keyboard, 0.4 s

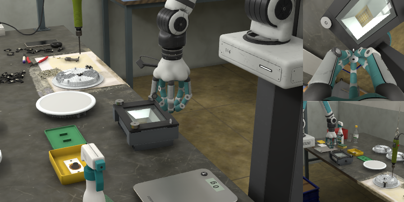R 57 589 1346, 0 100 0, 97 0 24, 21, tips 0 -17 145, 16 -6 145, 11 15 146, -11 16 146, -18 -6 146. Camera 716, 0 39 92, 100 0 0

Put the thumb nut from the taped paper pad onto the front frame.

> a1 f9 w1 x15
